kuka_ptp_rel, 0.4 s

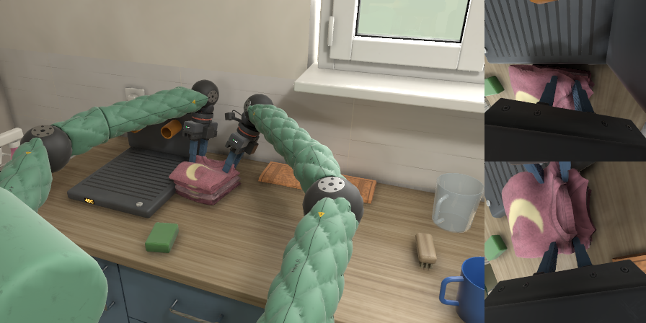R joints 98 2 -96 46 -55 84 -40, 967 172 80, -20 39 -90, 97 -7 -25, 31. L joints 102 28 -103 55 -74 105 100, 981 296 79, -26 6 -96, 93 -26 -27, 31. Torso joints 512. Camera -114 -372 744, 80 37 -47, 41 -91 -2

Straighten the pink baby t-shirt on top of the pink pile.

R: PTP_REL {A1 -0.13, A2 0.02, A3 0.12, A4 -0.01, A5 0.27, A6 0.29, A7 0.12}
R: GRIP(24.8)
L: PTP_REL {A1 -0.01, A2 0.33, A3 0.03, A4 0.57, A5 0.07, A6 -0.07, A7 0.24}
L: GRIP(24.6)
